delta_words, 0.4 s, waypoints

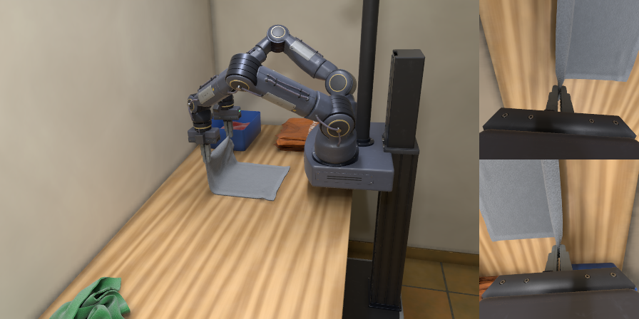R -79 666 1729, 5 100 -1, -95 5 32, 3. L -159 666 1482, 3 100 -1, 95 -3 -32, 4. Base. Camera 809, -2 41 91, 100 5 0

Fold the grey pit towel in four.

R right 61 up 21 near 21 tipnear 1 tipright 1 close 3 L right 61 up 22 near 19 tipnear 1 tipright 2 close 4 B500499500
